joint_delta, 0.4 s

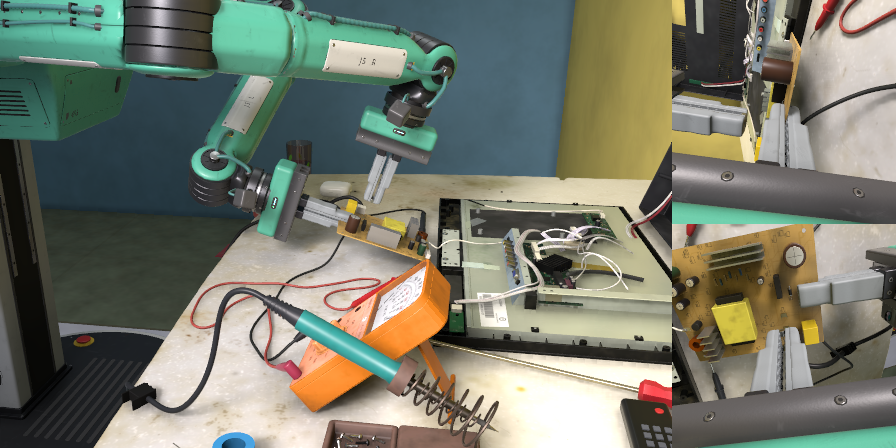R joints 91 24 -100 70 106 -95 -50, 651 -152 99, -32 -3 -95, -94 -9 32, 4. L joints 86 -16 -121 84 22 -93 -147, 610 -181 64, 95 6 -31, -31 -2 -95, 1. Torso joints 492. Camera 747 -1137 413, -15 93 -35, 99 16 0

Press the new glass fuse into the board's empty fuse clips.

R493502501504497506500496 L500500498500498499501499
